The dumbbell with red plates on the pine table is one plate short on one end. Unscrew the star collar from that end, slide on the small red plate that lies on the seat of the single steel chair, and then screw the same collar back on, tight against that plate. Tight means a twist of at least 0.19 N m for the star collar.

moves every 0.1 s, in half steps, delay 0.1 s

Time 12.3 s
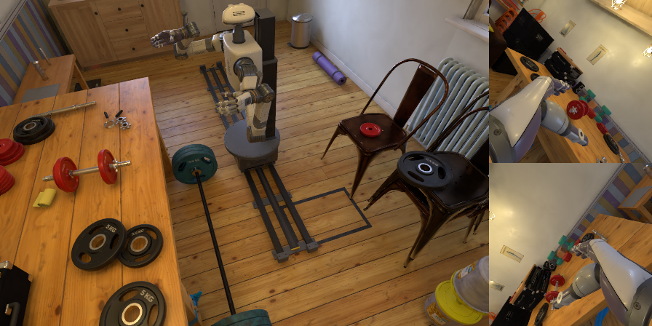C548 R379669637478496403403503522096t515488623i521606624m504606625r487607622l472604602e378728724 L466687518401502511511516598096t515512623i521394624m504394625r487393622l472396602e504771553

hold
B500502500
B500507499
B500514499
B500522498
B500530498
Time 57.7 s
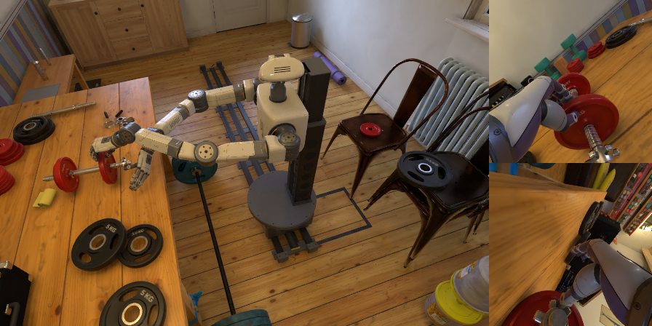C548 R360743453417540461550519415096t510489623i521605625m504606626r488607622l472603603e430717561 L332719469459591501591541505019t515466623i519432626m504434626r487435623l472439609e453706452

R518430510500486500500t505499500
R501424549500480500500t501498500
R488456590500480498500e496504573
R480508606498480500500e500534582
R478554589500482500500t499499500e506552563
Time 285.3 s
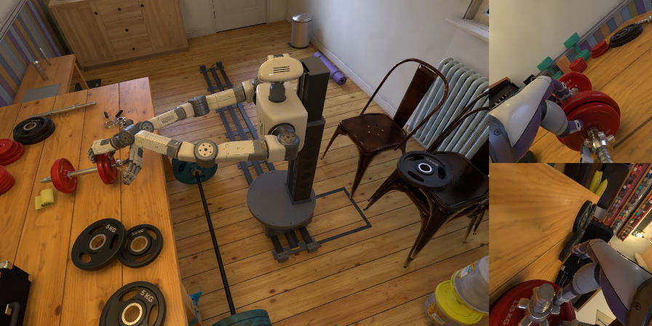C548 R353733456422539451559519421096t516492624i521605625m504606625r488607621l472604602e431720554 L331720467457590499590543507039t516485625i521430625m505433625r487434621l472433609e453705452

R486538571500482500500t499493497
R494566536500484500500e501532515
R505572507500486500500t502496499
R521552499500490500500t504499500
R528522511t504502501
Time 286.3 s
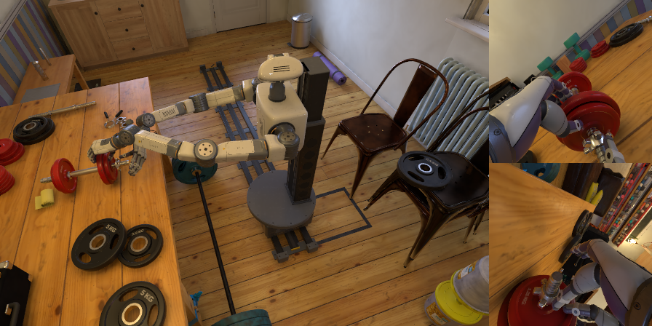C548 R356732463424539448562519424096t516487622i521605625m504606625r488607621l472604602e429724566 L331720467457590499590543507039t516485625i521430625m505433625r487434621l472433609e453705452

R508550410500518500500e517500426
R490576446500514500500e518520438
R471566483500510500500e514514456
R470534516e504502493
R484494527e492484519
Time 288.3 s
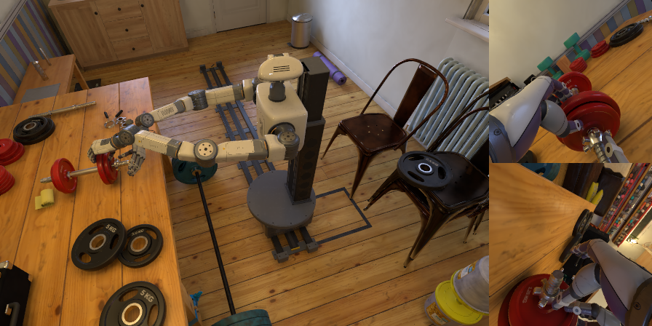C548 R355732463424539448562519424096t516487623i521605625m504606625r488607621l472604602e428719567 L331720467457590499590543507039t516485625i521430625m505433625r488434622l472433609e453705452

R509550408500518500500
R488574446500514500500e519518433
R471568485500510500500e514514454
R469534518
R483498529
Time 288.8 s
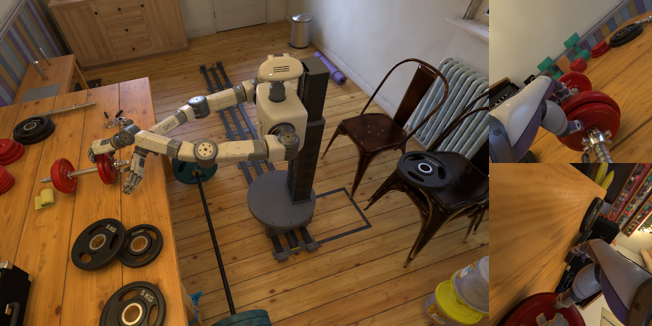C548 R352744449419540458552519417096t515488623i521605625m504606625r488607621l472604602e432718549 L331720467457590499590543507039t516485625i521430625m505433625r488434622l472433609e453705452

R495454523500494502500
R501432515500488502500
R496434534500484500500
R489454565500484500500t496495498
R484496580500482500500t497494498
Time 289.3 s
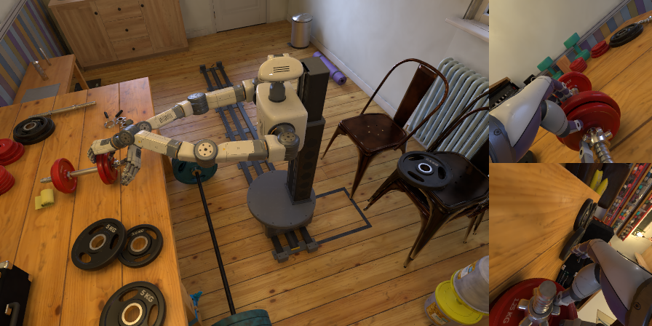C548 R351733455422540451559519421096t516492624i521605625m504606625r488607621l472604602e431715552 L331720467457590499590543507039t516485625i521430625m505433625r488434622l472433609e453705452

R486536573500482500500t499493498
R496566536500482500500e499532512
R505570505500484500500
R518552500t504499499
R528522511500498498500
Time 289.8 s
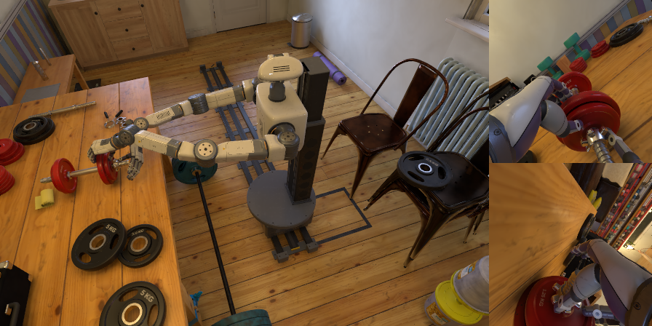C548 R350743466430539440570519431096t511483621i521605625m504606625r488607621l472604602e430720559 L331720467457590499590543507039t516485625i521430625m505433625r488434622l472433609e453705452

R521462517500508500500t504503501
R509418504500516500500t501503501
R510414457500520500500t500503502
R517448414500520500500t499502501e503450441
R518504393500518500500e515478417
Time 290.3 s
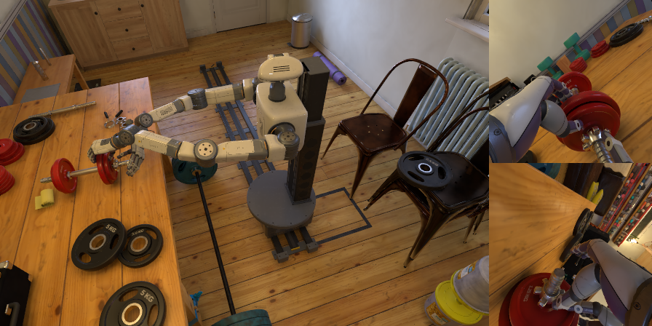C548 R354732463424540448562519424096t516487623i521605625m504606625r488607621l472604602e428717566 L331720467457590499590543507039t516485625i521430625m505433625r488434622l472433609e453705452

R509550408500518500500e519502416
R488574446500516500500e520524429
R469570483500512502500e519530445
R473544502
R489518504
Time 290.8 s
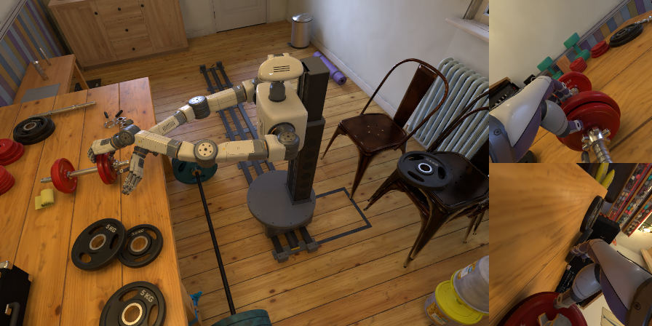C548 R351744448418539458552519417096t515488623i521605625m504606625r488607621l472604602e433717547 L331720467457590499590543507039t516485625i521430625m505433625r488434622l472433609e453705452

R500500500500500500500
hold
hold
hold
hold
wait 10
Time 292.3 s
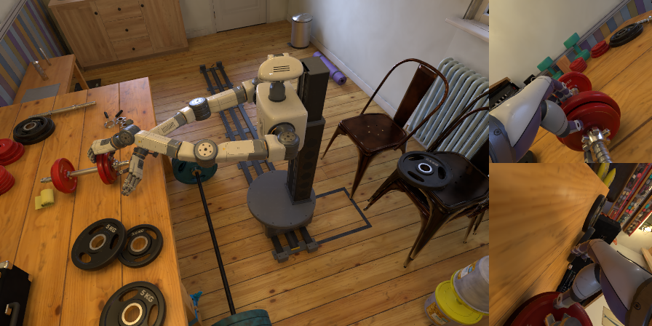C548 R351745448418540458552519417096t515488623i521605625m504606625r488607621l472604602e433719545 L331720467457590499590543507039t516485625i521430625m505433625r488434622l472433609e453705452

hold
hold
hold
hold
hold
hold
hold
hold
hold
hold
hold
hold
hold
hold
hold
hold
hold
hold
hold
hold
hold
hold
hold
hold
hold
hold
hold
hold
Lt501459488
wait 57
R500498502
R499490514
R497478524
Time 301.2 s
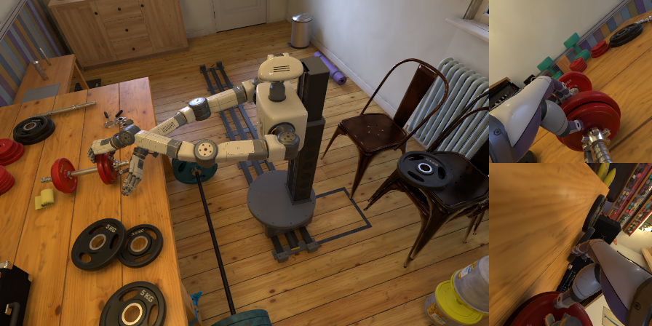C548 R351745449418540458552519417096t515488623i521605625m504606625r488607621l472604602e433719546 L331720467457590499590543507039t516485625i521430625m505433625r488434622l472433609e453705452

R497452522500494500500
R501434515500488500500
R496432536500484500500e490464524
R489456565500482500500t497495498
R484496578500482500500t497495498
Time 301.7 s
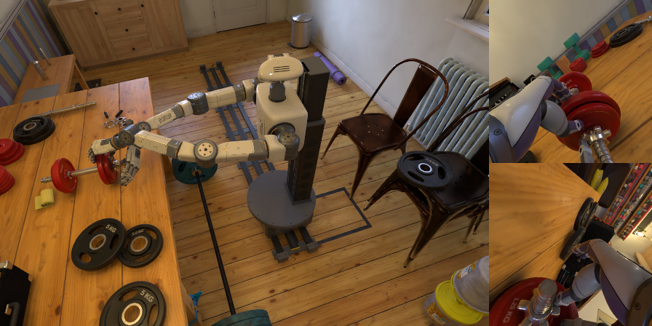C548 R350733455422540452558519421096t516492624i521605625m504606625r488607621l472604602e431714551 L331720467457590499590543507039t516485625i522430625m505433625r488434622l472433609e453704452

R487536569500482500500t499494498
R496566536500484500500t500495498
R505572507500484500500t502496499
R520552500t504499500
R528518511t505503501
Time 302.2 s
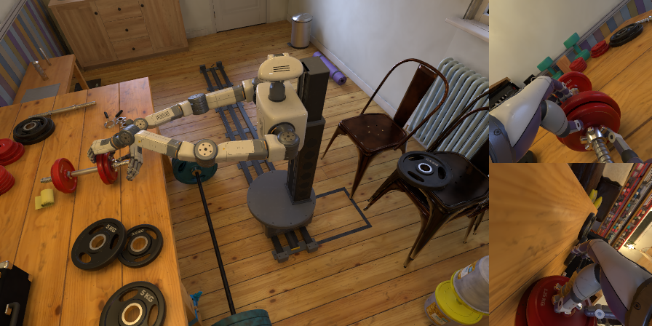C548 R349744465430539441569519430096t512483621i521605625m504606625r488607621l472604602e430719557 L331720467457590499590543507039t516485625i521430625m505433625r488434622l472433609e453705452

R521462517500508500500t504506502e488486563 Lr500505498
R509418504500516500500t502504502e488448536
R510414457500520500500t500501501
R515450413500520498500
R518506393500520498500t499500500
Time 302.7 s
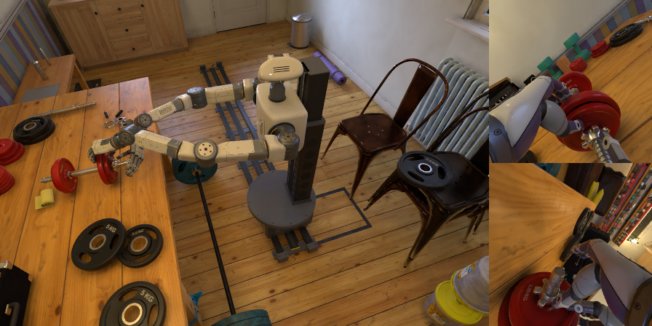C548 R353732463424540448562519424096t516488623i521605625m504606625r488607621l472604602e428715565 L331720467457590499590543507039t516485625i521430625m505433625r488434622l472433609e453705452

R509550406500518500500e522508411
R488574446500514502500e523524427
R469568485500512502500
R471534518
R487496530
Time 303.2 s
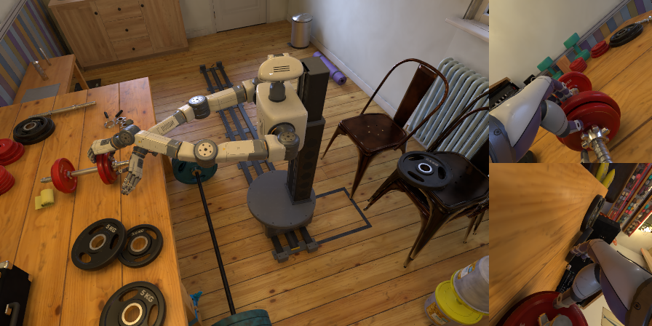C548 R351744448418540459552519416096t515488623i521605625m504606625r488607621l472604602e433716546 L331720467457590499590543507039t516485625i521430625m505433625r488434622l472433609e453705452

R499454524500494500500
R502434517500486500500
R496434534500482500500t497497499
R490456563500482500500t497495498
R484496578500484500500t497495498 Lt500459488
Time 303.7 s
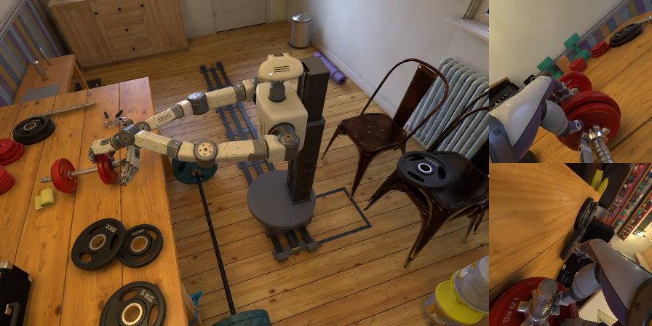C548 R350733455422540451559519421096t516492624i521605625m504606625r488607621l472604602e432713550 L331720467457590499590543507039t516485625i521430625m505433625r488434622l472433609e453704452

R486536571500484500500t499494498
R496566538500482500500t500495498
R505572507500484500500t502496499
R521552499500490500500t504498499
R529526509503498503500t504509504i500494501m500494500r500493500l500496502
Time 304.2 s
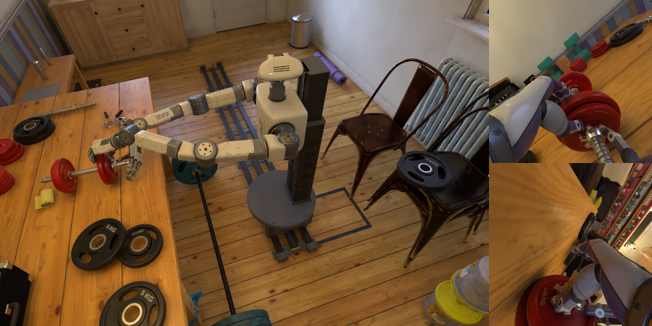C548 R348743465430539441569519430096t511483620i521605625m504606625r488607621l472604602e430719556 L331720467457590499590543507039t516485625i521430625m505433625r488434622l472433609e453704452

R521506515521500515500t505512504i500488500m500488500r500487500l500491505e491490551
R506494510540500530500i500490500m500488500r500487500e492454517
R496484501550502540500t500503501i500493499m500488500r500487500l500494503e497436495
R496488501552502542500t500502500i500500499m500499500r500495500l501495502e500436484 Le501500494
R493486505554502543500t500513501i500497500m500498500r500497500l501495502
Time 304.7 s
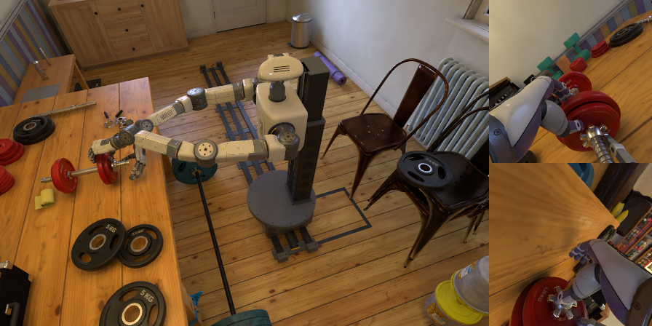C548 R351744468421538452561551440083t515494624i521592626m504591625r488590621l472595607e429715563 L331720467457590499590543507039t516485625i521430625m505433625r487434622l472433609e453704452

R493488505554502541500t500528501i500491501m500496500
R493488503554502541500t500540498i500483501m500491500
R496490499554500543500t499538496i500484500m500491499
R499492496554500543500
R499496494554500541500t493489498i500510499m500502500r500497500l499499500
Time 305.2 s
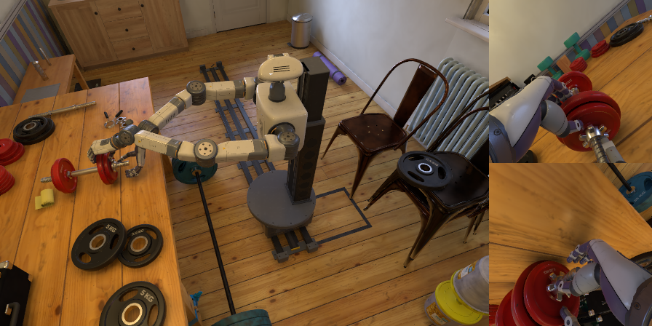C548 R347740471408523468533590472043t522521626i521575626m504583625r488589621l473591609e431701556 L331720467457590499590543508039t516485625i521430625m505433625r487434622l472433609e453704451

R501496494556500541500t490481499e513504450
R501494494554500541500t488477498l500499500e510526455
R491494502547502537500t495490499e509534461
R487494501535502528500t501500500e508536465
R484498498521502517500e509530469
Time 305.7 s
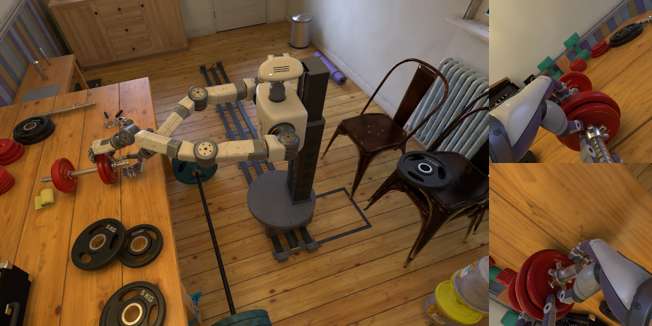C548 R345738471403503475499599514068t512503624i521586625m504586625r488586621l473589609e434702545 L331720467457590499590543507039t516485625i521430625m505433625r487434622l472433609e453704452

R480500498t502504500e509524471
R479498495t501502500e509520469
R480500496t500506500i500495500m500495500r500495500l500494500e510518474
R489496495t500506500e507510479
R497490497t500506500i500495500r500495500l500495500e504502493
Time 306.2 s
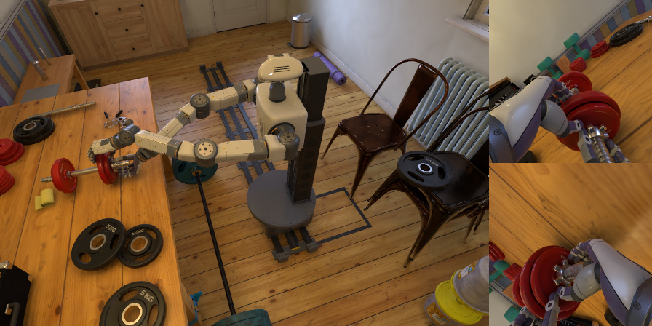C548 R340738470403500476495598520059t515510624i521584625m504584625r488584621l473585609e436709538 L331720467457590499590543507039t516485625i521430625m505433625r487434622l472433609e453704452

R500490498t500505500i500495500m499495500r500495500l500495500e501502496
Rt500504500i500495500m499500500r500495500l500494500
Rt500504500i501500500r500495500
Rt500504500r500495500l500495500
Rt500504500m500499500r500495500l500495500
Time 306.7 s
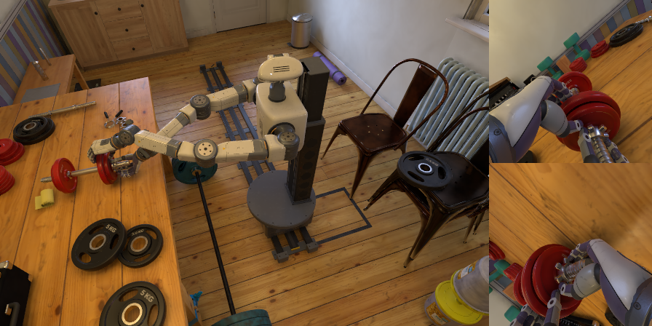C548 R340737469403500475495598520051t515517624i521581625m504585625r488576621l473577609e437709537 L331720467457590499590543507039t516485625i521430625m505433625r487434622l472433609e453704451

Rm501500500r500495500l500495500
Rt500503500r500495500l500495500
Rt500503500r500495500l500495500 Lr501505499
Rt500503500r500495500l500495500
Rt500503500r500495500l500495500
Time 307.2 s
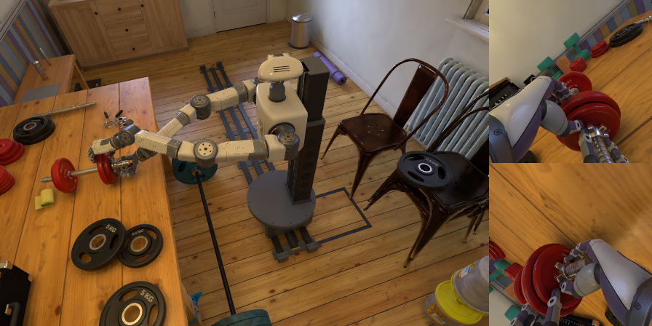C548 R340737469403500475495598520048t515521624i521582625m504586625r488569621l473569609e437709537 L331720467457590499590543507039t516485625i521430625m505433625r488434622l472433609e453704451

Rt501505499i500496500m500498500r500511500l500512500 Lr500506498
Rt502519495i500488499m500494499
Rt503532489i499481497m500489498
Rt504535487i500481497m500488498
Rt503535487i500483497m500485498r500499500l500499500
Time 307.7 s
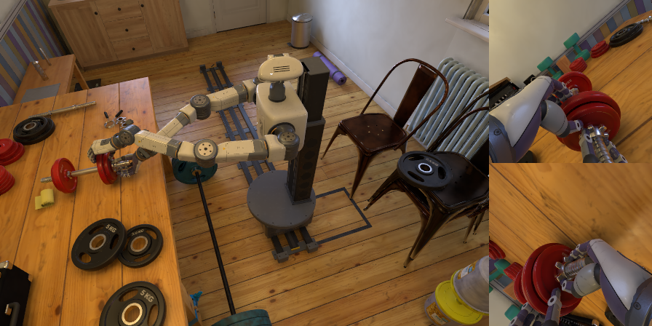C548 R340736469403500475495598520041t515525624i520576625m504586625r488578621l473580609e437709537 L331720467457590499590543507039t516485625i521430625m505433625r487434622l472433609e453704451

Ri501484497m500484498r500497500l500498500
R501502504
Rm500484497
hold
hold
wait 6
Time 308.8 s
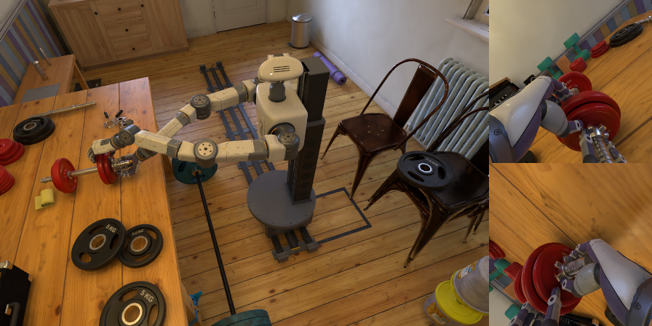C548 R340736469403500475495598520040t515526624i521576625m503586625r488576621l472578609e437709537 L331720467457590499590543507039t516485625i521430625m505433625r487434622l472433609e453704451

hold
hold
hold
Rt502534486
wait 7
Rt501533487i500483497m501484497
hold
hold
hold
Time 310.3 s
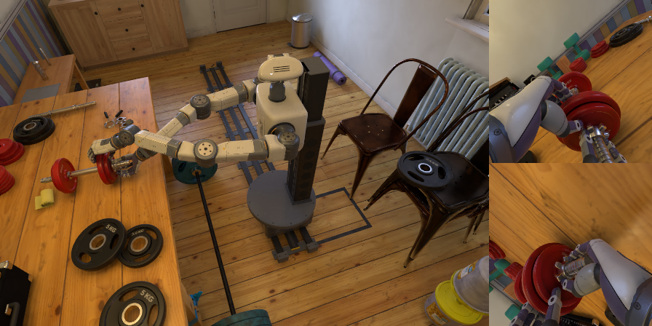C548 R340736469403500475495598520040t514526624i520576625m504586625r488576621l472578609e437709537 L331720467457590499590543507039t516485625i521430625m505433625r487434622l472433609e453704452

hold
hold
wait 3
R502502502489500495500 L498504500
R502502502473500492500 L500510500t501459488
R502502502459500491500 L500512500
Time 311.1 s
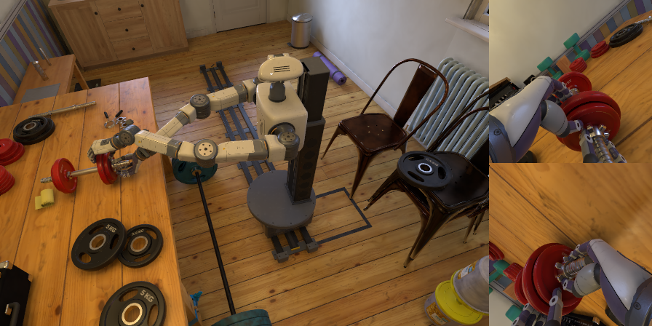C548 R340736469403500476497599515040t512526624i521576625m504586625r488576621l472578609e437709538 L331720467456590499590544507039t516485625i521430625m505433625r487434622l472433609e453704451

R502502500451500489500t505533487 L504510501r501506498
R502504498450500487500 L508510502
R503502497454500487500t509533487i499485496 L516510504t500461488m500515493
R503504497461500491500 L519510506i499521494m500516493
R503504497469498493500t511533487i498486497 L523510507t500464489i499522493
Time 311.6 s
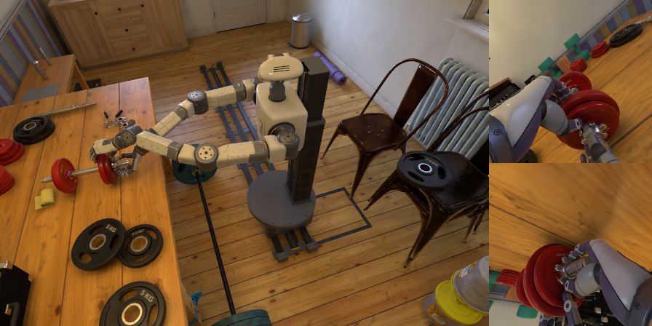C548 R340736470403501476506597477039t509527623i522574625m505586625r488576621l472578609e432711549 L332720467456590498589544507038t516481624i521426625m504429626r488431622l472433609e453706447

R503504497477498495500 L523508507t503463487i499522494m500515496r500507498
R502504498480500496500t514534487 L523506509r500508498
R503502497479500495500 L519506508t502468488r501509497
R503502497475498494500t518534487 Lm501520494r501509497
R503502497465498492500 Lt502471489r501509497
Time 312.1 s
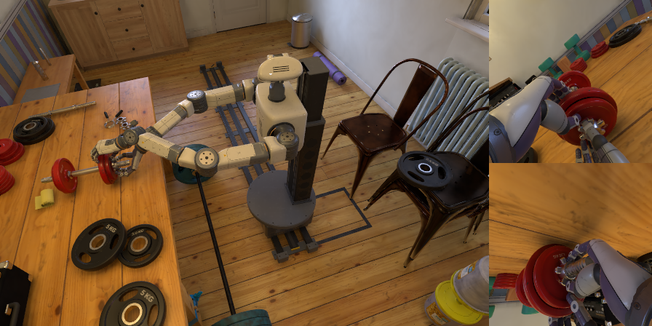C548 R340736470403500476510591460038t505527623i523573625m505586625r488576621l472578609e430714555 L334721467455589498589545507037t517473623i521419626m503423628r487424623l472433609e454708442

R503500497459500491500t521535486 Lr501508498
R503502497453500489500t522537485i496484496m500483496r500494499l500497500 Lr501507498
R503504495453498489500t524538484i495479494m500494499l500495500 Lr501507498
R503502495453498489500 Lr501507498
R503502495453500489500t525539483m501496500r500493499l500497500 Lr501506499
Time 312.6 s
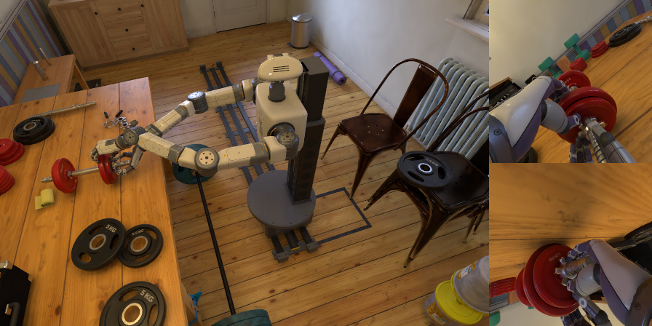C548 R340736470403500476516573434030t504528622i525573625m503574623r487576622l472575609e429720561 L334721467456590498589544507037t517472623i521418626m503422628r487422622l472433609e454708442

R503502495451500489500
R503502495451498489500 L513502507r500506499
R503500495457498490500t527539483i493477494m500494499r501493499l500498500
R501500494465498492500 Lm502522493
R502500492477500495500
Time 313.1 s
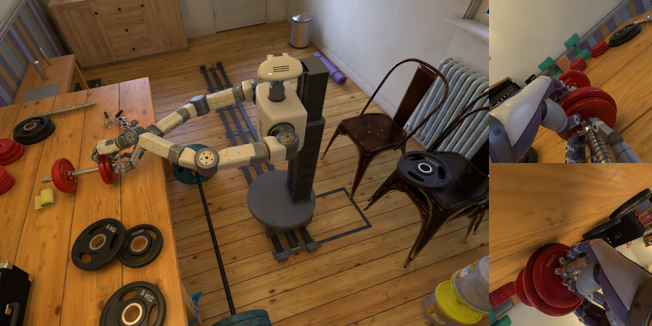C548 R340736470403501476521547414029t503530622i526573625m503574624r486575622l472572609e430728566 L335721467456590498589544507037t517472623i521417626m503422628r487422622l472433609e454708442

hold
Lm501522493r501506499
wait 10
Rt527540482i494476493r501493498
hold
hold
hold
hold
hold
hold
hold
hold
R501498494492498500500
hold
hold
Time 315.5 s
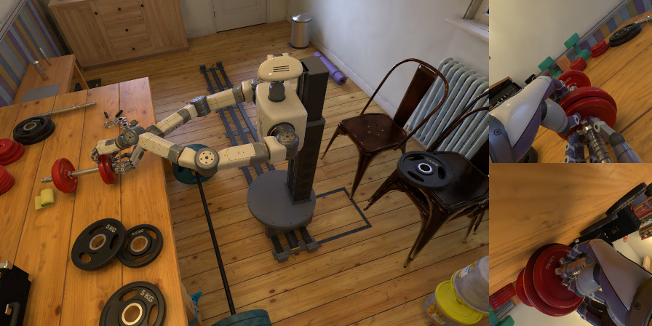C548 R340736470403501476522542412029t503529623i525573625m503574624r486574621l472571609e430730567 L335721467456590498589544507037t517472623i521417626m503422628r487422622l472433609e454708442

hold
hold
hold
hold
hold
hold
hold
hold
hold
Rm500495500
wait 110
Ri494477493m500495498r501494498
hold
hold
hold
hold
hold
hold
hold
hold
hold
hold
hold
hold
hold
hold
hold
R504496499500500500500
hold
R502498498 Lt501473489
hold
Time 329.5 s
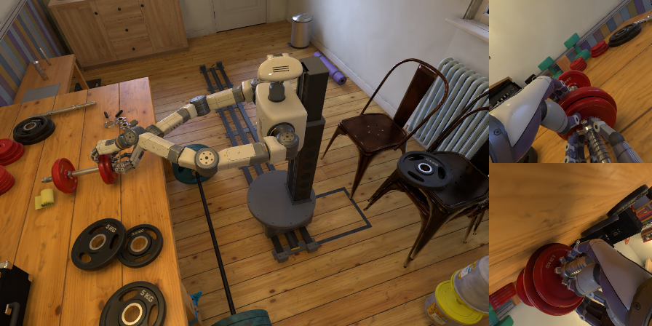C548 R340736471403501476522545413029t504530623i525574625m502574625r485574621l472571609e430729567 L335721467456590498589544507037t518472623i521417626m503422628r487422622l472433609e454708442

hold
R504496501500500500500
hold
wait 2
R504496501500500500500
hold
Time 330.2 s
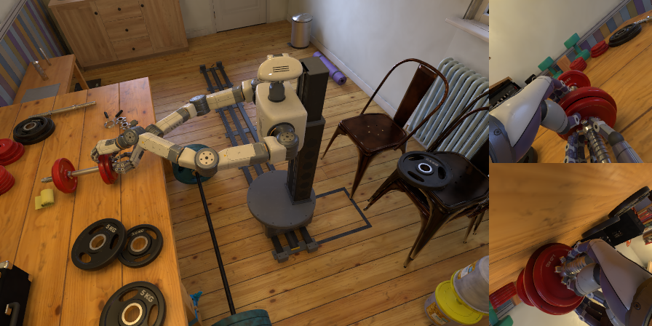C548 R340736471403501477521547414029t505530623i525575625m502574625r485574621l472571609e430728567 L335721467456590498589544507037t518472623i521417626m503422628r487422622l472433609e454708442

Rt524538482r501495499
hold
hold
R503500497495498503500t514520494i497487497m500497499r501498500 L507500506
R502502492509498506500t501500500i500499500m500499500r501500500 L499498504
R502502492511498505500t500498500i500502500m500502500r500502500l500502500 L493496503
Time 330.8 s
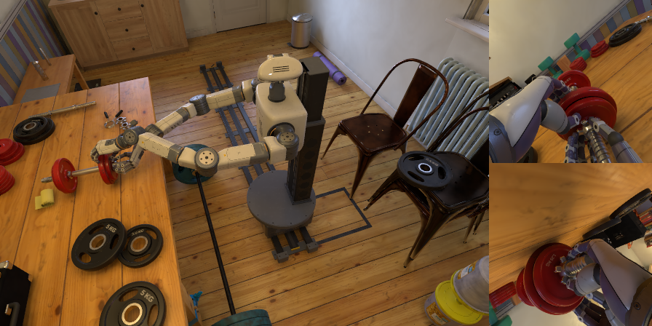C548 R340736471403501476521550416030t506530623i525576625m502575625r485574621l472571609e430727567 L334721467456590498590544507037t517472623i521418626m503422628r487422622l472433609e454708443

Rt500497500i500505500m500505500r500505500l500505500 L487494501t501478493i500522497m501516496r500504499
Rt503486500i499511500m500512500r500511500l500511500 L487492501t500490498i500505500m500503499r500499500
R501500496500500502500t506471500i499524499m501522501r501519501l500521498 L488492499t500497499i500495500m500495500r500496500l500499500
Rt508465498i496528497m501529498r502518500l500520497 Lt500498499i500492500m500492500r500493501l500496500
Rt510470497i495517498m503522499r502511500 Lt500499499i500492500m500492500r500493500l500494500
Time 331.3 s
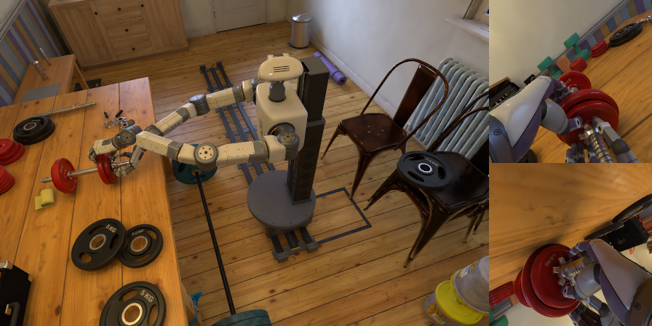C548 R340736469403500476520555419070t509507624i525594626m502591625r486590622l472588609e430726565 L332720467456590499590544507043t517480624i521420626m503424627r488423622l472432609e453706448

Rt505493500i497500500m502504500 Lt499517501i500483500m500485499r500484500l500478500
Rt502505502i499491502m501492502 Lt498528500i500481499m501483498r500483499l499476498
R500502500t499509502m500490501l500501500 L498504500t498527499i500489499m501488498r500489500l501482497
Rt499506501 L500500500t499511499i500500499l501492497
L502492500t499499500i500506500l501496498
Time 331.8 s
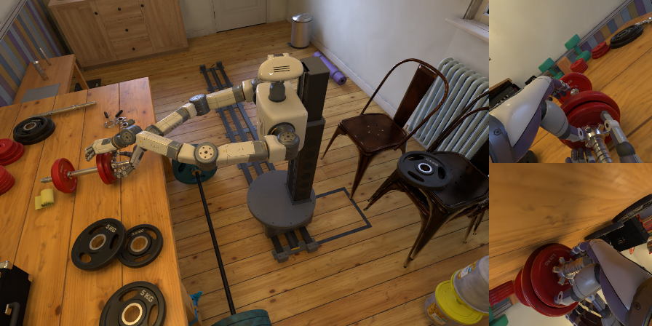C548 R340736470403500476520555419086t515496624i521597625m504597625r487597622l472597606e430726565 L332720467455589499589545507090t516506624i521399625m504404625r487404622l472406607e453706448

Rt500501500 L502484500l500498499
R506500501 L504476501
R514500503 L506470501
R523500505 L508464500
R531500507 L511464496
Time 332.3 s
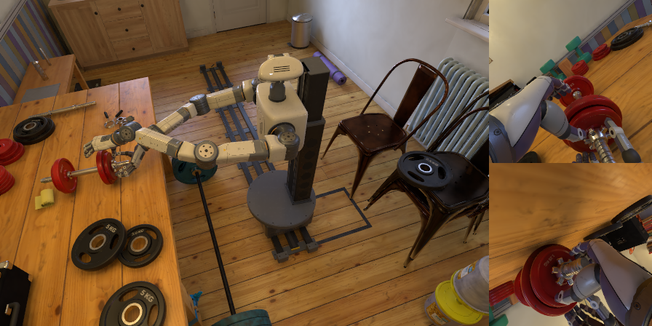C548 R342736470403500476520555419084t515498624i521596626m504596625r487597622l472596607e430727566 L333714467455589499589545507084t515503624i521404625m504404625r487404622l473405607e453703448

R543500510 L516466491
R550500513 L522468486
R560498516 L526468483
R562500516502500498500 L532470478
R559496519507498497500 L539470474
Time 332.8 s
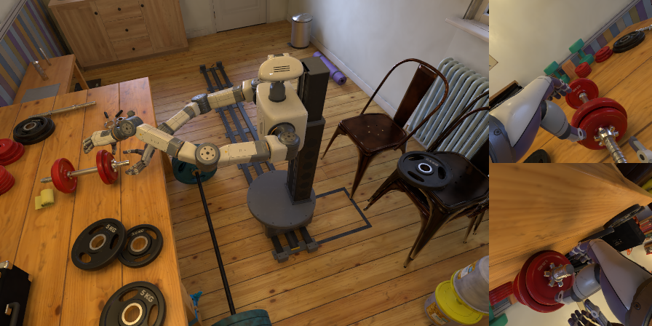C548 R354736473403500476520555419084t515498624i521596626m504596625r487597622l472596607e430732575 L338706465455589498589545507084t515503624i521404625m504404625r487404622l473405607e455701443

R554492524515498497500 L544470469
R546484531526496496500 L549472464e527492434
R543480534534496493500 L551472464e528494439
R538478539539494492500 L549470464e529494445
R534478539541494491500 L547470465
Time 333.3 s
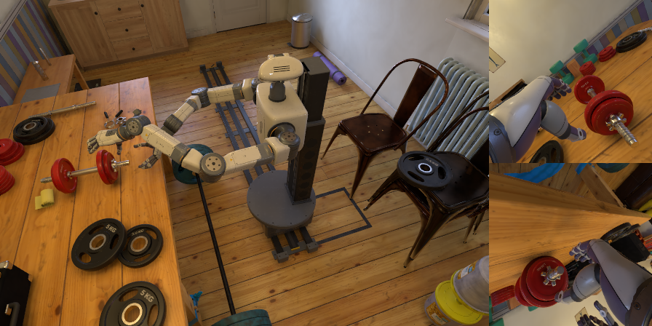C548 R367733480404508474524568431084t515498624i521596626m504596625r487597622l472596607e430727583 L349699457455589498589545507084t515503624i521404625m504404625r487404622l473405607e461700428

R530476542541494491500 L542474468
R530478538539494492500 L534480477
R527478537539496492500 L519490488
R525478536539496492500 L505496497
R522480530535496491500
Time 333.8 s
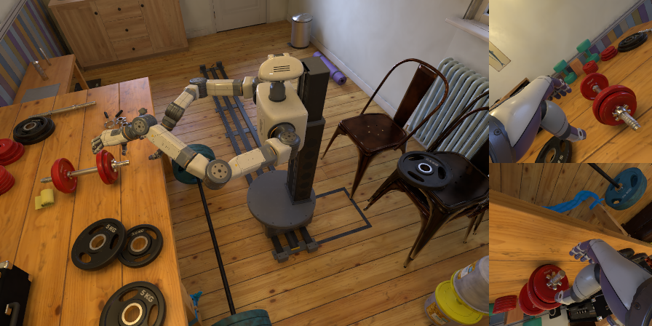C548 R375728490406523474532586459084t515498624i521596626m504596625r487597622l472596607e428714587 L357694451455589499589545507084t515503624i521404625m504404625r487404622l473405607e466699418

R518486522526496494500
R510492512515498495500
hold
L500500500
hold
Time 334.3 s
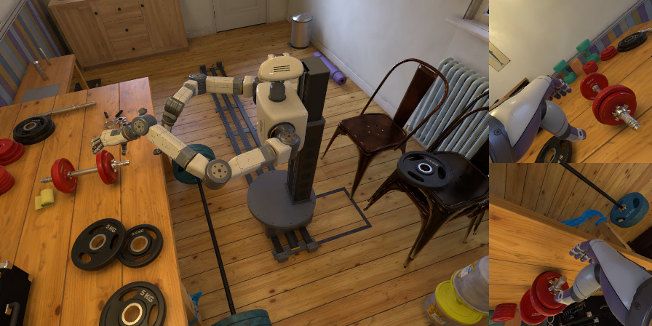C548 R378726494408530476536590474084t515498624i521596626m504596625r487597622l472596607e428707586 L357694451455589499589545507084t515503624i521404625m504404625r487404622l473405607e466699419

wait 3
L498502498
hold
L498502498
hold
hold
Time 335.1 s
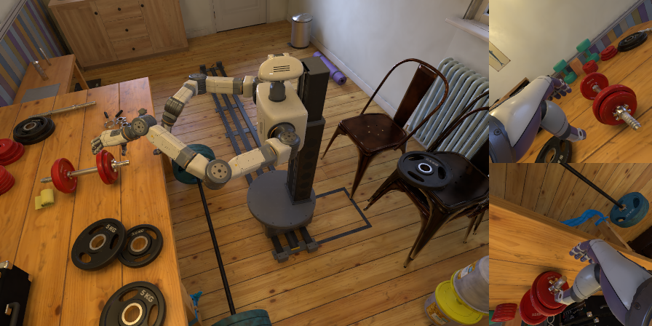C548 R378726494408530476536590474084t515498624i521596626m504596625r487597622l472596607e428707585 L357694450455589499589545507084t515503624i521404625m504404625r487404622l473405607e466699418

hold
hold
hold
hold
hold
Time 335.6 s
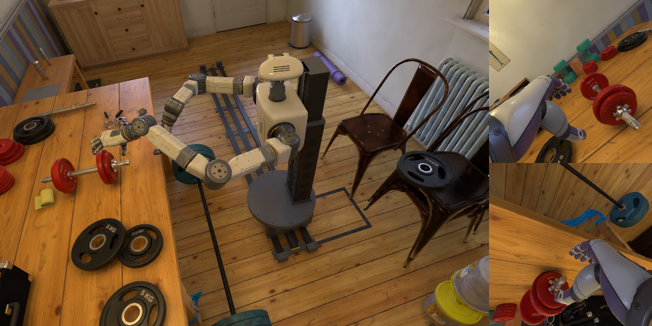C548 R378726494408530476536590474084t515498624i521596626m504596625r487597622l472596607e428707585 L357694450455589499589545507084t515503624i521404625m504404625r487404622l473405607e466700418

hold
